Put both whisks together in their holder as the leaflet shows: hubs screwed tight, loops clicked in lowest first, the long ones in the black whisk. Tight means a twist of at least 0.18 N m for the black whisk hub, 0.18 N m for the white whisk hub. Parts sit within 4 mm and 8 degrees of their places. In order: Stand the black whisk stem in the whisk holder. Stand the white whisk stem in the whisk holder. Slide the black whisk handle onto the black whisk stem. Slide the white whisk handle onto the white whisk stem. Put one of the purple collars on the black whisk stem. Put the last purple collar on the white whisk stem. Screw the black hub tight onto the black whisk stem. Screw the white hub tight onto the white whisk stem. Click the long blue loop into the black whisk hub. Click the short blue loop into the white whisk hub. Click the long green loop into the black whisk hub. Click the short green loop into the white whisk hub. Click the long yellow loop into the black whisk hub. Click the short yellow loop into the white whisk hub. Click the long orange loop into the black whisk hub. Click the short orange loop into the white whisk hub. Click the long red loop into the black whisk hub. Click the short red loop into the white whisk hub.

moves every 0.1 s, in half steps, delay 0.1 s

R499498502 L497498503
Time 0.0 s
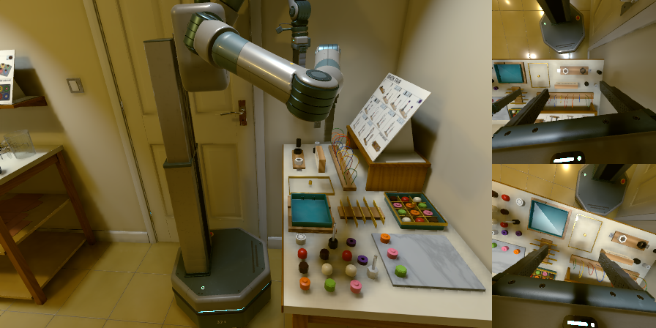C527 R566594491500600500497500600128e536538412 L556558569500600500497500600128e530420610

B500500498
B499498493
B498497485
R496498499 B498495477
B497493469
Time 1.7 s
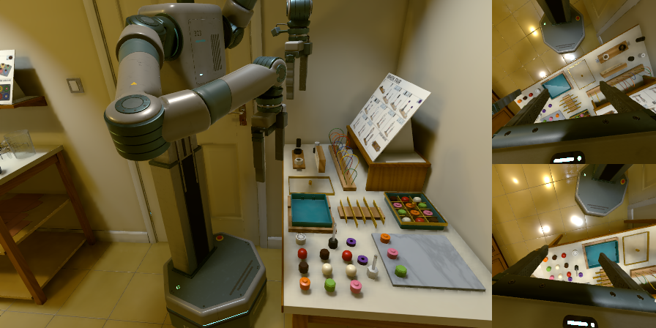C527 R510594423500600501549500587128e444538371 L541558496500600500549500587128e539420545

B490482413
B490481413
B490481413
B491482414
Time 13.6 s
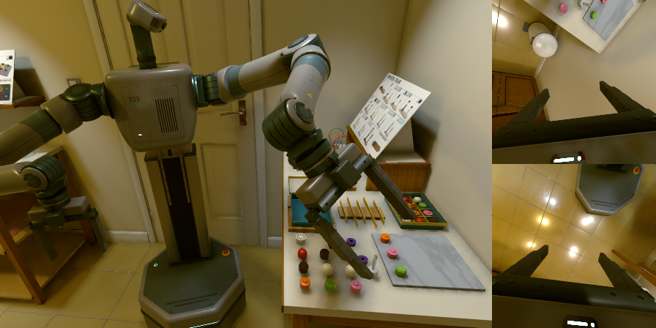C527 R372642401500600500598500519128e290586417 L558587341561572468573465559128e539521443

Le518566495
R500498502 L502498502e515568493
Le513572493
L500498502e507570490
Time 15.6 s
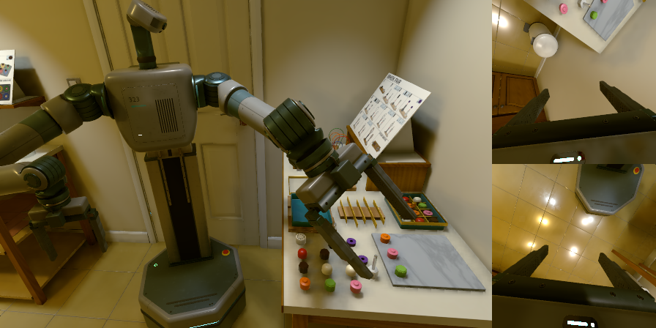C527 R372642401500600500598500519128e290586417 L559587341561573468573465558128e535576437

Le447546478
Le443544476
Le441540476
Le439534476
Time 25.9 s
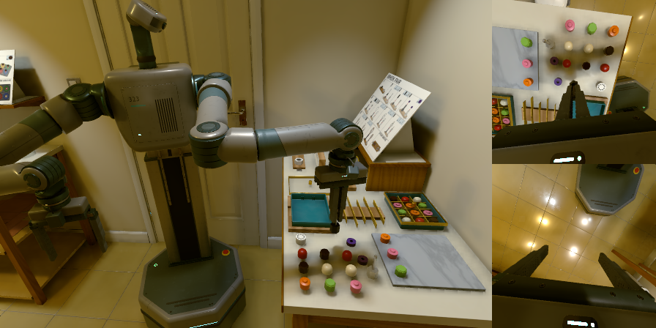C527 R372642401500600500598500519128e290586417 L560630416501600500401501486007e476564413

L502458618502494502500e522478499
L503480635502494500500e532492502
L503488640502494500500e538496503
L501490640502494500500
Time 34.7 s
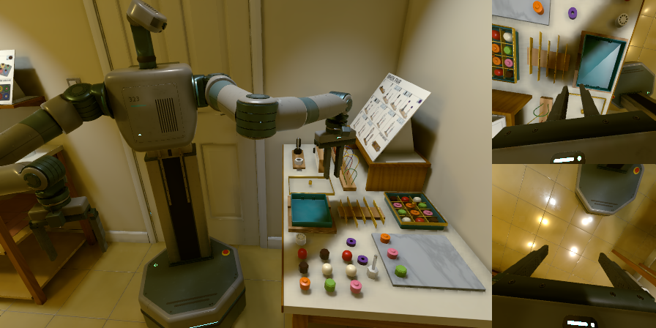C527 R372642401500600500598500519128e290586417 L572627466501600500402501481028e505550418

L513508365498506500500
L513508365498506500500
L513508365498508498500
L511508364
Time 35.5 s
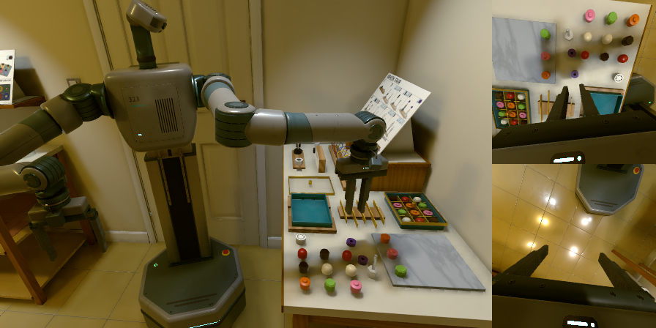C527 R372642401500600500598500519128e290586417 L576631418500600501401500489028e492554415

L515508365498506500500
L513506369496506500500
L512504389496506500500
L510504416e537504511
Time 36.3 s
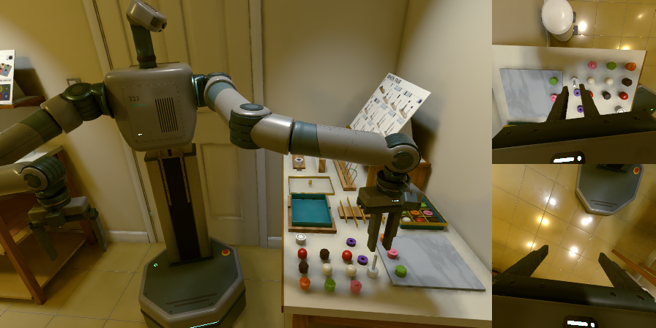C527 R372642401500600500598500519128e290586418 L579633385500600500400500494028e501556417

hold
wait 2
L502498504
hold
L502498502
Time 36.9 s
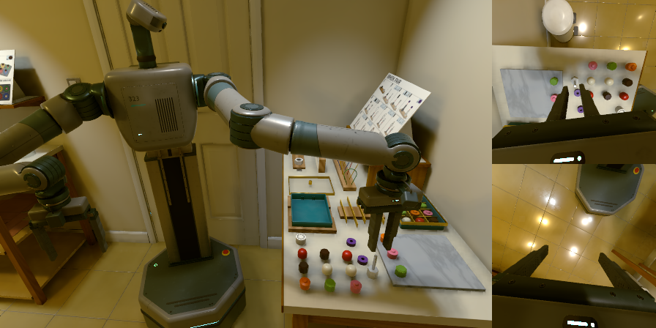C527 R372642401500600500598500519128e290586418 L580633385500600499400500494028e501556417

hold
hold
hold
L500514504500502500500
L498530504
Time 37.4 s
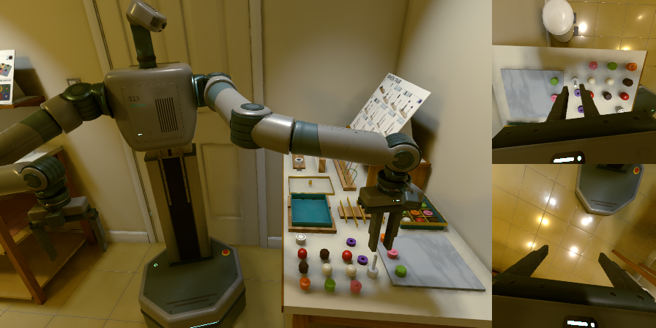C527 R372642401500600500598500519128e290586418 L580633385500600499400500494028e501556417

L496552504
L496562504
L496558504
L496548504
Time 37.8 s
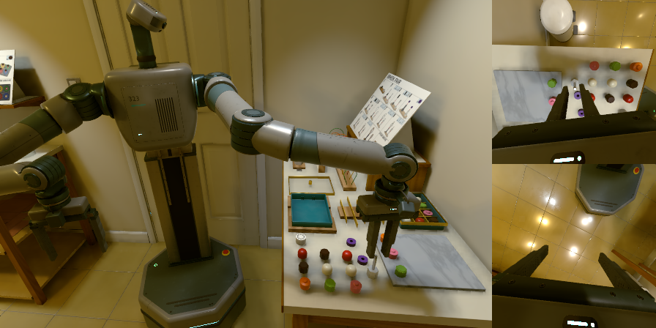C527 R372642401500600500598500519128e290586418 L580640385500600500400500495028e501561417

L498530504
L498520504
L500508502
hold
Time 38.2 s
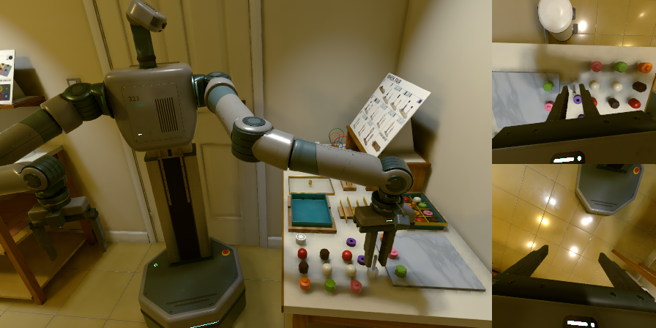C527 R372642401500600500598500519128e290586418 L579647386500600500400500495028e501565418

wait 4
L498498502
hold
hold
hold
L498498502500500500472
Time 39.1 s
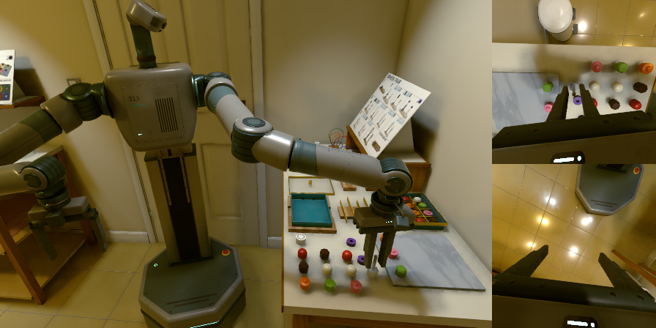C527 R372642401500600500598500519128e290586418 L579648386500600499400500495028e501565418

hold
hold
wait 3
L500474504
L500448504
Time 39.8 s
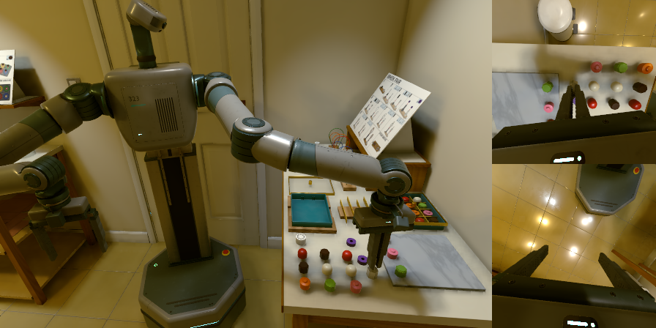C527 R372642401500600500598500519128e290586418 L579648385500600500400500495007e501565418

L500410502e500446494
L500388506e498432494
L496382526502504500500
L492396554502506500500
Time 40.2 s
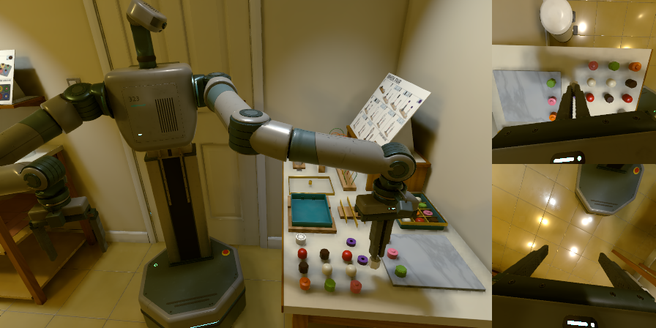C527 R372642401500600500598500519128e290586417 L579636386500600499400500495007e500557417

L488430589502510500500
L486464615500512500500
L483488633502514500500e466486492
L483496637502516500500
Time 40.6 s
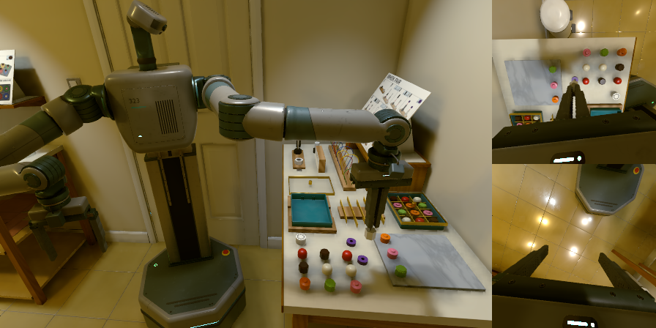C527 R372642401500600500598500519128e290587417 L577622398501600499400501500007e494549415

L483500637502516502500
L483504639502516502500
L483502639502514502500e506494502
L483500639502516500500
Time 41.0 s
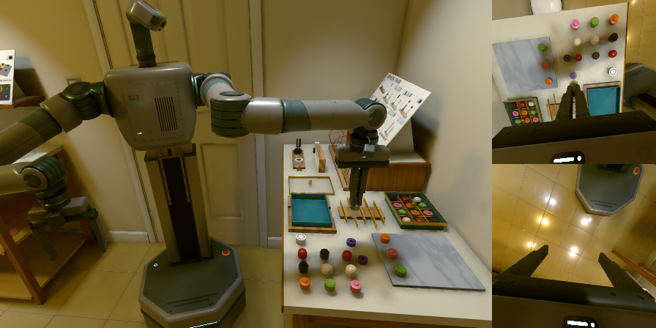C527 R372642401500600500598500519128e290586418 L574621421500600499400500509007e490547414

L483500639502516500500
L483498639504516500500
L485500639504514500500
L485500639502514500500
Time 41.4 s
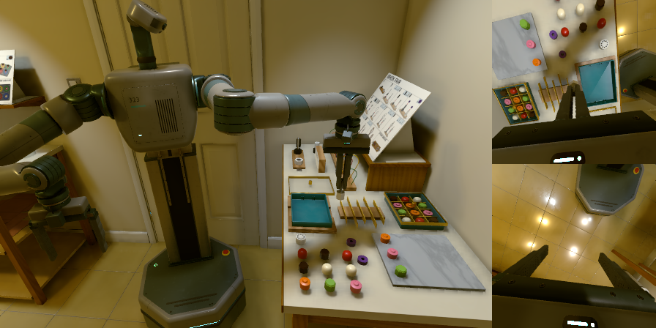C527 R372642401500600500598500519128e290587417 L571621445501600499402501518007e493545415

L485502639502516500500
L485500637502516502500
L483500637502516502500
L483500637502514502500
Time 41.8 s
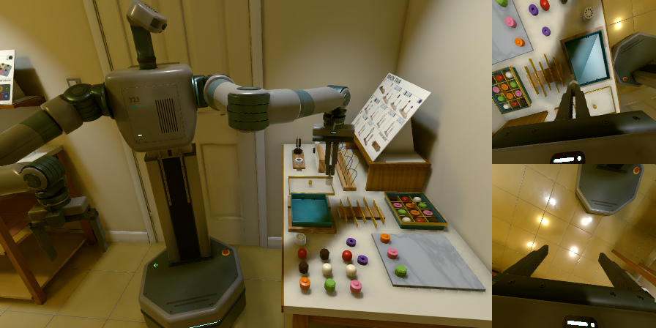C527 R372642401500600500598500519128e290587417 L568622468501600499404501527007e502545418

L483500637502514500500
L483498637502514500500
L483498637502516500500
L483498637500516500500
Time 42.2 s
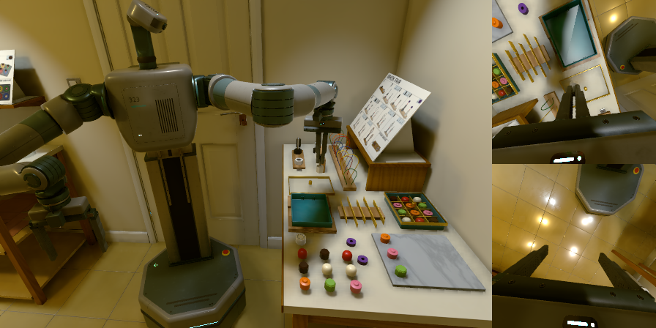C527 R372642401500600500598500519128e290587417 L566622492500600500407500536007e518545424

L483500637500516500500
L483500637500514500500
L483500637502514500500
L483498637502516500500
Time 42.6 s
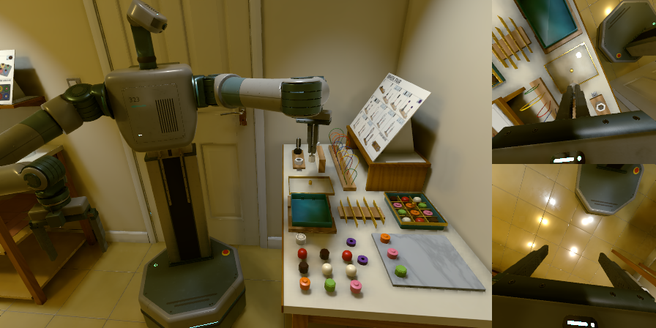C527 R372642401500600500598500519128e290587417 L563622515500600499410501545007e538544437

L481498637502516500500
L481502635502516500500
L481516629502514500500
L484532617502512500500
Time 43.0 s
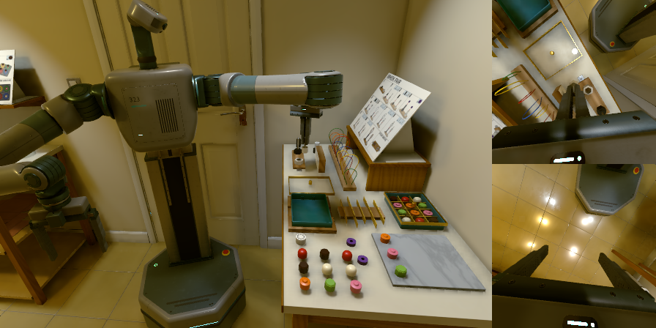C527 R372642401500600500598500519128e290587417 L560622539500600499415501553007e557544456

L489548581500508500500
L493556542
L497540512
hold
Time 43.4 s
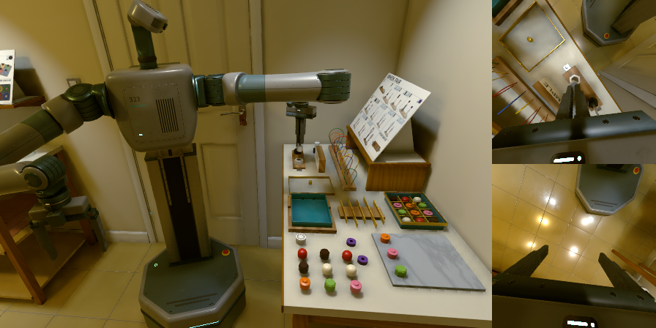C527 R372642401500600500598500519128e290587417 L558630555500600499418501558007e567547473

L498502500e497512490
Le497510490
hold
L498498502500500500500
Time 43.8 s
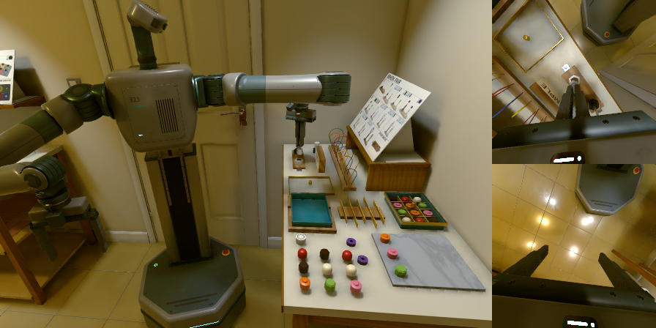C527 R372642401500600500598500519128e290587417 L558632554500600500418500558007e567549473

L498502502
L496516502
L496532502
L496540502
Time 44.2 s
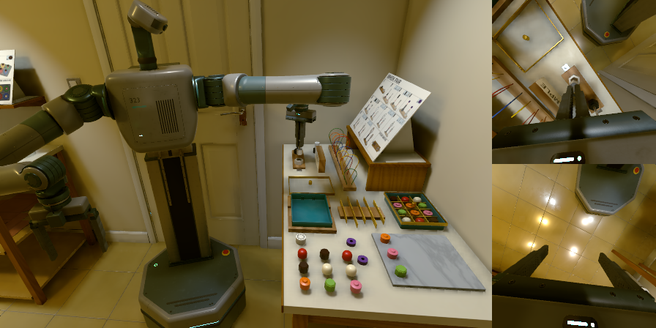C527 R372642401500600500598500519128e290587417 L558633555500600500418500558007e567549473

L496538502
L496526502
L496516502500498500500
hold
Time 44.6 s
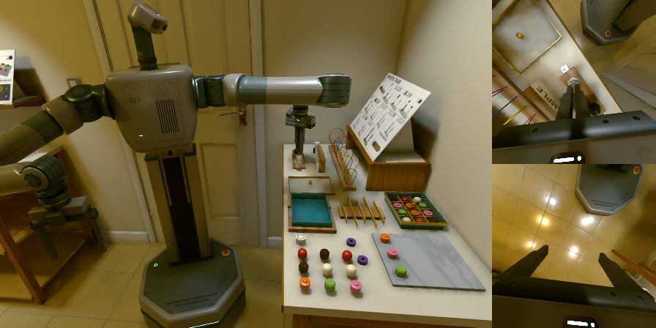C527 R372642401500600500598500519128e290587417 L557640555500600500418500558007e568551474

L498502502
hold
hold
L498510502
L498522502
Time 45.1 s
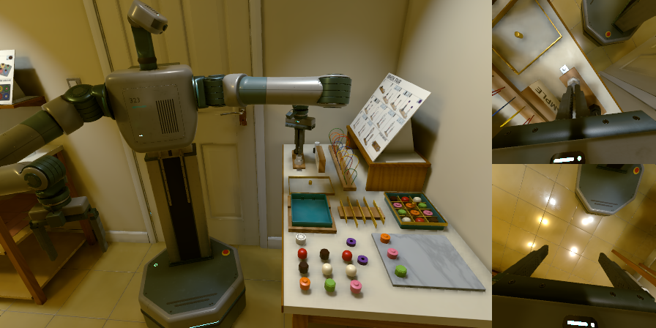C527 R372642401500600500598500519128e290587417 L557641555500600500418500557007e568551475

L498524502
L498518502
hold
L498502502500500500513
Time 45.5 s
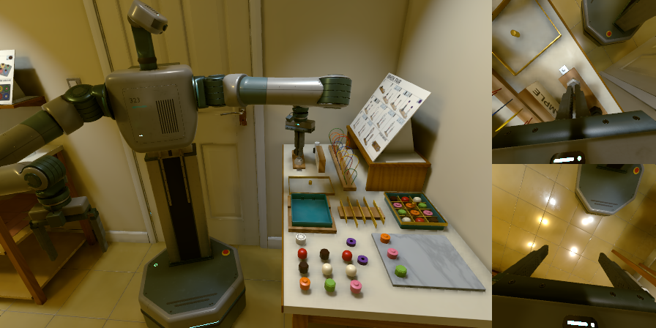C527 R372642401500600500598500519128e290587417 L557645555500600500418500557007e569552476

hold
hold
hold
hold
hold
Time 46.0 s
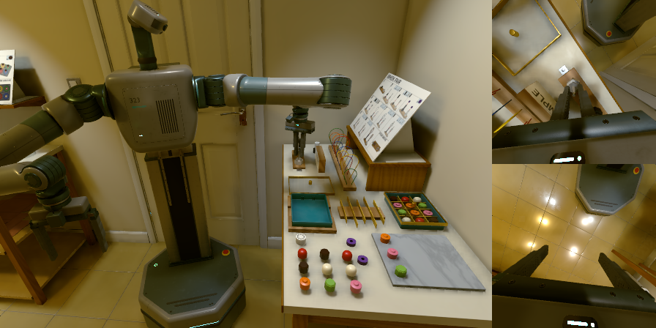C527 R372642401500600500598500519128e290587417 L557645555500600500418500557020e569552476

L498476502
L500452502500500500520
L501420510500498500500
L502406524502492498500
L508420563504480496500e514492531
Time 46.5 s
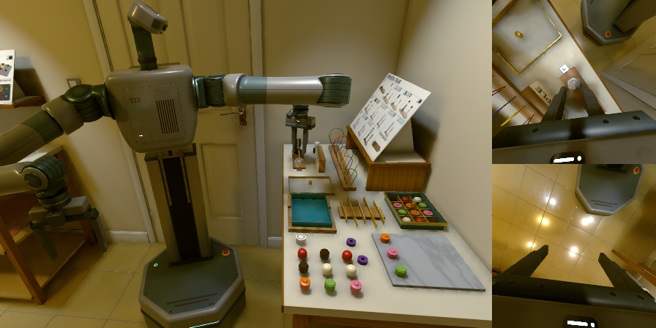C527 R372642401500600500598500519128e290587417 L558639555500600500418500557040e568550474

L513448597506470494500e530506566
L518476621508462495500
L521490632510458495500
L521498632512458495500
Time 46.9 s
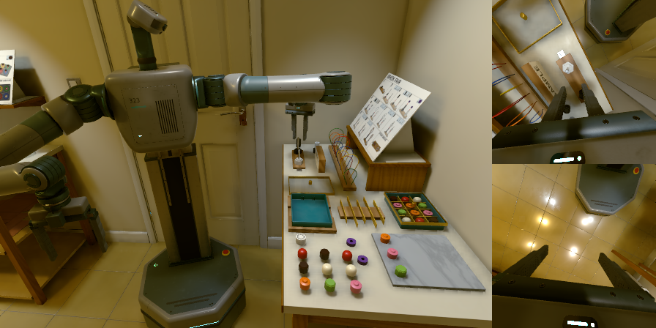C527 R372641400500600500598500519128e290586417 L560627568502600504410500544040e572550484

L519498632514458497500
L517502629514458497500
L517510629514458497500
L517524627514460497500
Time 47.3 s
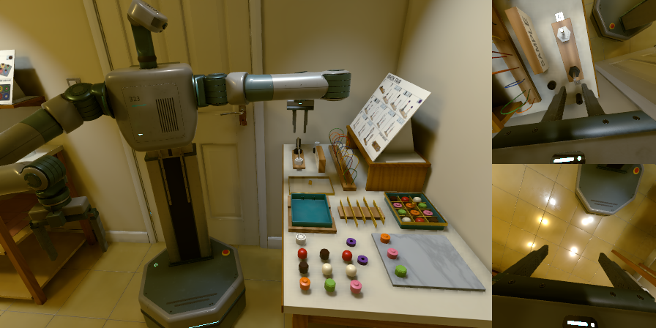C527 R372642401500600500598500519128e290586417 L564628591501599511402499520040e577551501

L516538617512464499500
L510550585510474499500e504514562
L505554548506484498500
L501538518
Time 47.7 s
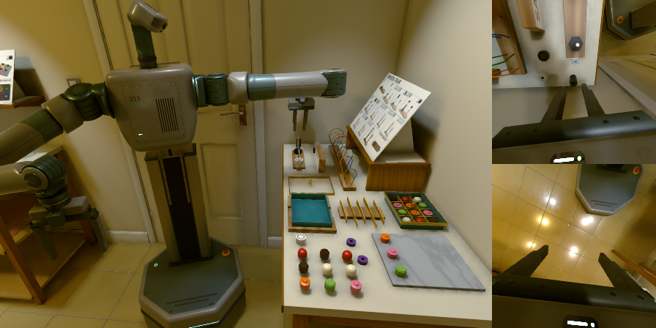C527 R372642401500600500598500519128e290587417 L567634611498598518400499498040e578553517

L500516506
hold
hold
hold
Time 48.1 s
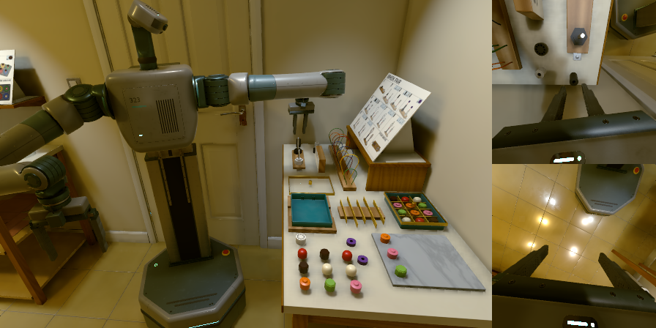C527 R372642401500600500598500519128e290587417 L567638613499598519400500495040e578554519

hold
L498524500
L496548500
L496564500
L496564502
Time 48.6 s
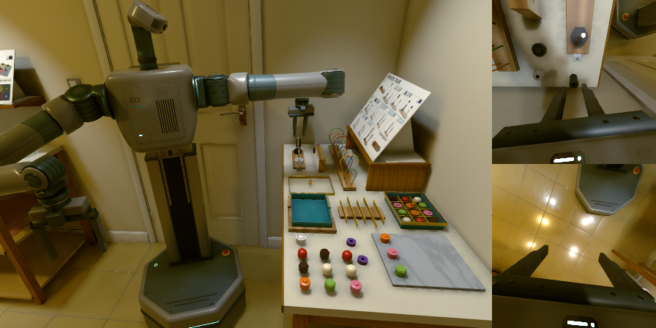C527 R372642401500600500598500519128e290587417 L567644613499598519400500495040e578554520

L498550500
L498532500
L498514500
hold
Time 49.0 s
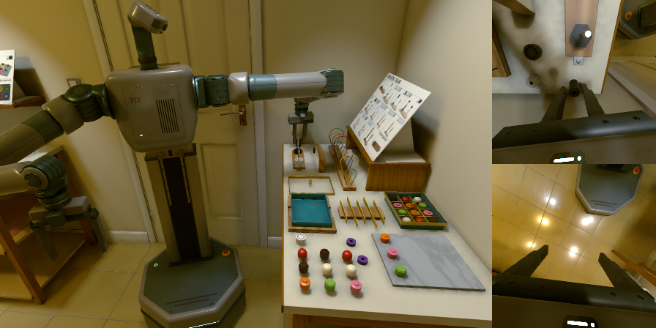C527 R372642401500600500598500519128e290587417 L567652613499598519400500495040e578554522

L498500502
hold
hold
L498500502500500500460
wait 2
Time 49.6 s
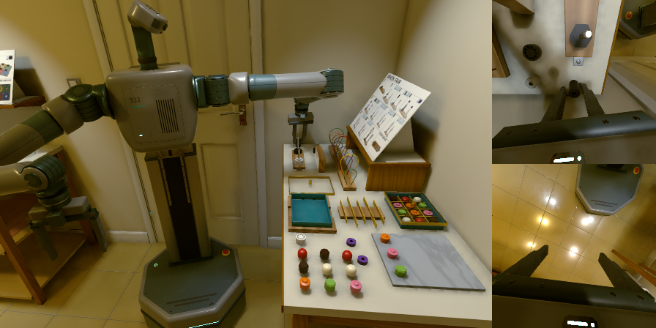C527 R372642401500600500598500519128e290587417 L567652613499598519400500495028e578554523

hold
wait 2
L498478502
L498454502
L498420502
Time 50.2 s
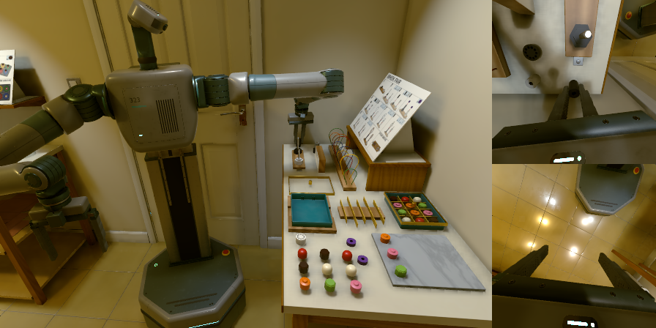C527 R372642401500600500598500519128e290587417 L567651613499598520400500495025e578554523

L496398498
L495386490
L494392474
L488416443
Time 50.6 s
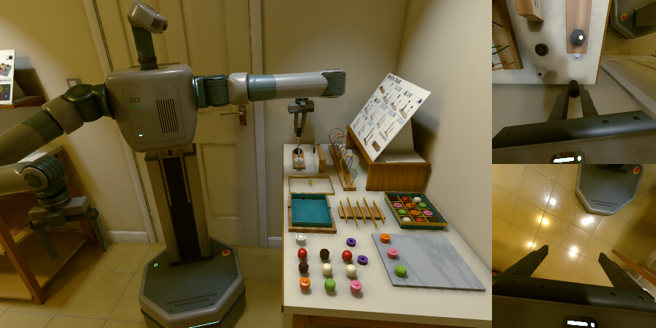C527 R372642401500600500598500519128e290587417 L566634612499598520400500495025e578554517

L482442415
L475462394e485498389
L473474390e482502387
L477482402
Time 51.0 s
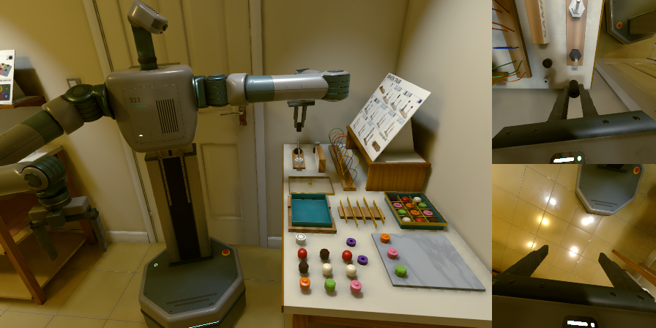C527 R372642401500600500598500519128e290587417 L564624597499598520400500495025e577552503

L481488427
L489496457
hold
hold
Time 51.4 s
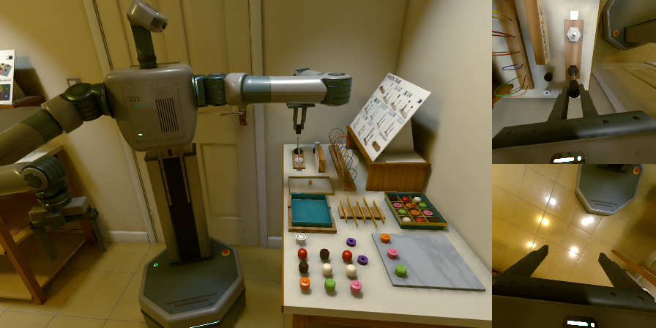C527 R372642401500600500598500519128e290586417 L561622585499598520400500495025e574553489

L498498502
hold
L498500502
L498510502
L498520502
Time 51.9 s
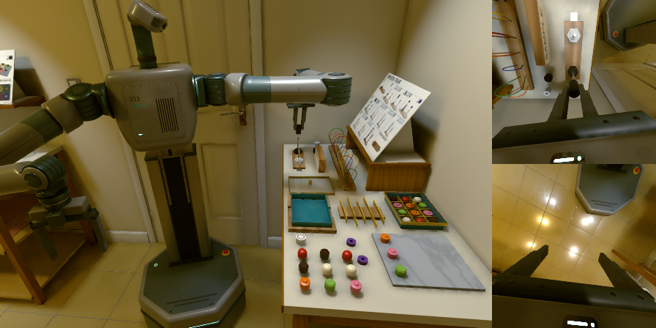C527 R372642401500600500598500519128e290586417 L561622585499598519400500495025e574552489

L498522502
L498518502
L498516502
L498518500
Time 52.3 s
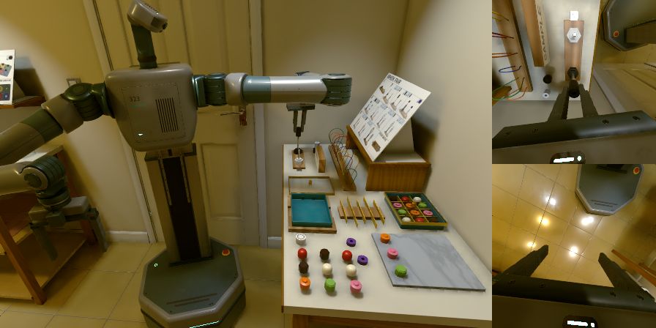C527 R372642401500600500598500519128e290586417 L561626585498598519400499495025e574553489

L496526500
L496536502
L498554502
L498568502
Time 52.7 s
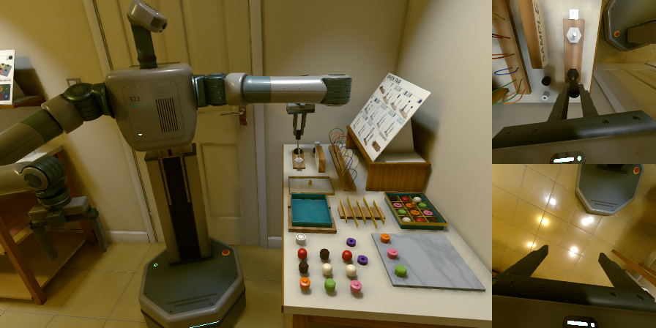C527 R372642401500600500598500519128e290586417 L561630585499598519400500495025e574553489

L498564502
L498546502
L500526502
L498514500
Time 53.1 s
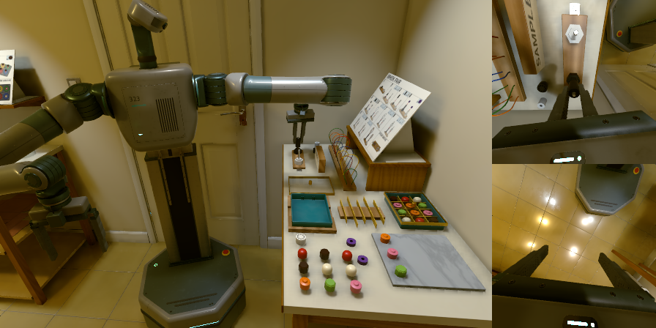C527 R372642401500600500598500519128e290586417 L561641585498598519400500495025e574554491

L498506500
L498502502500500500513
hold
hold
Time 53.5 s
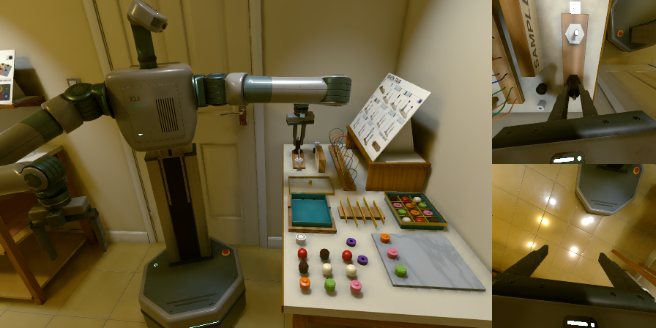C527 R372642401500600500598500519128e290586417 L561643585499598520400500495030e574554492

hold
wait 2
L498478500
L498454500
L498422502
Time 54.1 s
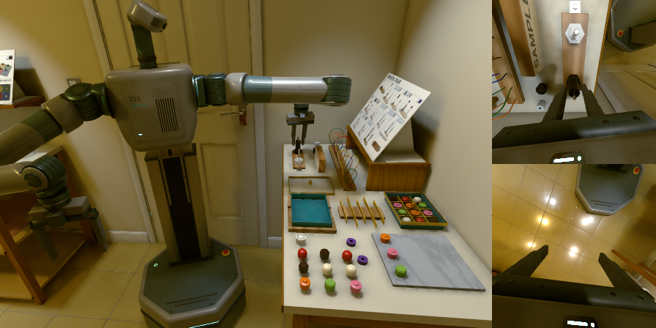C527 R372642401500600500598500519128e290586417 L561642585498598520400499495038e574554492

L504404506500500498503e497494486
L528418524496498498500
L557448544494498500500
L580486562492500499500
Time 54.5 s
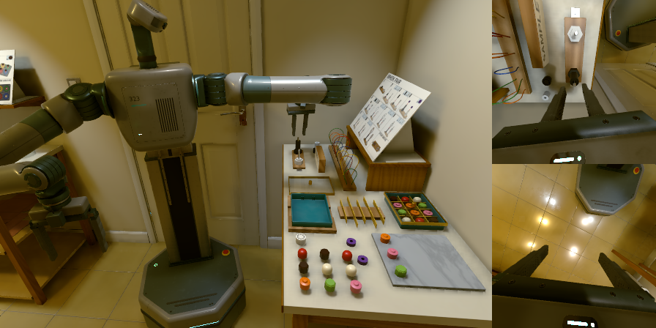C527 R372642401500600500598500519128e290586417 L562628586499598520400500495041e574553490

L592510568490500499500
L594522568490500499500
L592528566492500497500
L584542560492500497500
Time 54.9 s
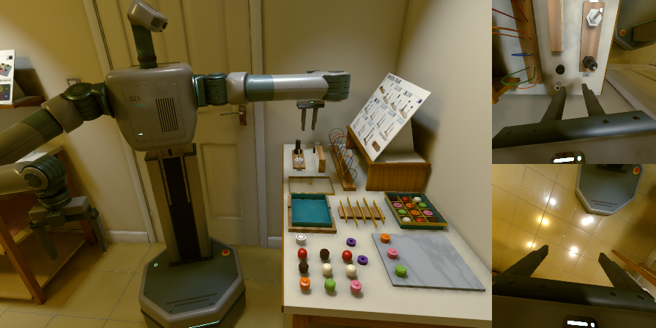C527 R372642401500600500598500519128e290586417 L577628597498599514400499494041e577552504

L573556553
L548564535
L523560518498500496500
L506540504
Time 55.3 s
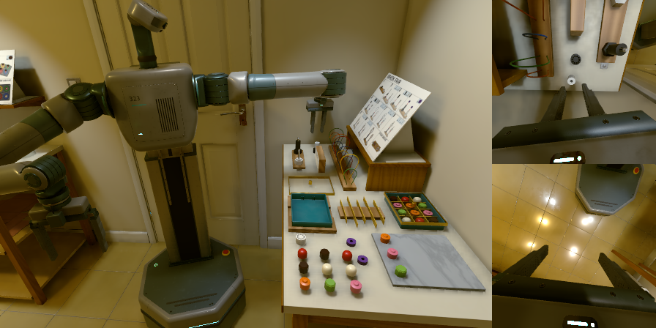C527 R372642401500600500598500519128e290586418 L590637606498599510400499494041e578553517

hold
L498504502
hold
hold
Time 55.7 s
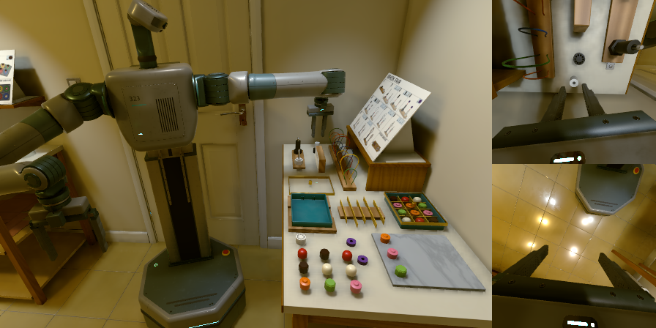C527 R372642401500600500598500519128e290586418 L591642606500600510400500494041e578553519

hold
L498524500
L498548500
L498566500500502502500
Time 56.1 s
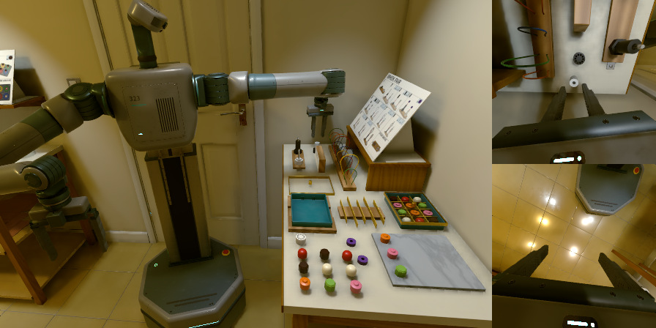C527 R372642401500600500598500519128e290586417 L591643606500600510400500494041e578553519

L498562502
L498548500
L498532500
L496516500
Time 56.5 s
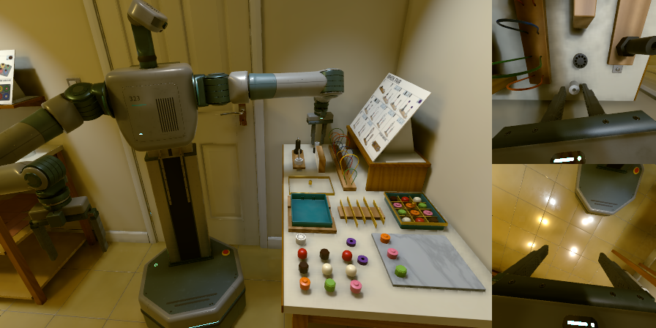C527 R372642401500600500598500519128e290586417 L591654606499600510400499495041e578554523

hold
hold
hold
L500498502500500498460
